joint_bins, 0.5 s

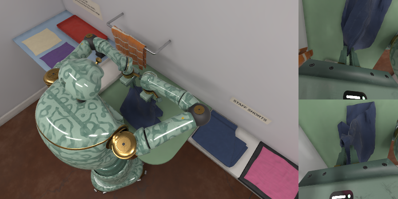R joints 109 32 -101 126 119 -94 30, 374 -89 227, 9 4 -99, -100 -1 -10, 12. L joints 93 25 -83 123 121 -115 45, 375 51 231, 12 -5 -99, -99 -2 -12, 9. Torso joints 343. Base. Camera -28 -444 1129, 38 34 -86, 66 -75 -1

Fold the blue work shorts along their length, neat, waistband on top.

158 129 139 131 163 118 131 15 157 127 139 130 161 119 139 13 128 128 128 128
